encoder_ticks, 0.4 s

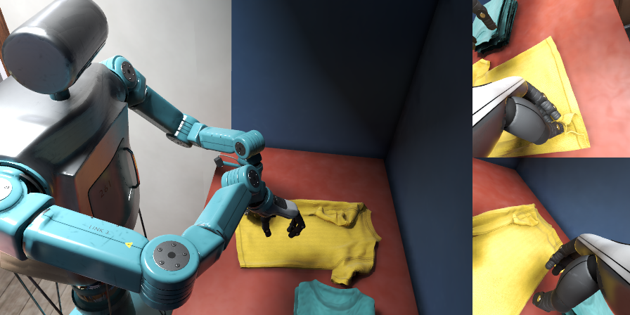R joints 86 11 -93 89 -136 69 -109, 542 38 122, 0 0 -100, 96 28 0, 42, tips 15 18 125, 21 75 125, 4 75 125. L joints 33 27 -30 104 43 -96 -19, 439 191 31, -20 30 -93, -52 77 36, 3, tips 15 -38 124, 21 -56 125, 4 -57 125. Torso joints 294. Base. Camera 523 -615 886, -11 77 -63, 99 15 1
3031,2176,986,3059,502,2834,807,42,15,18,125,21,75,125,4,75,125,2421,2355,1706,3235,2533,957,1833,3,15,-38,124,21,-56,125,4,-57,125,294,0,0,2048

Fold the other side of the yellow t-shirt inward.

3031,2176,986,3060,502,2834,807,42,15,18,125,21,75,125,4,75,125,2396,2365,1730,3255,2549,996,1822,21,15,-29,124,22,-64,125,4,-64,125,294,0,0,2048
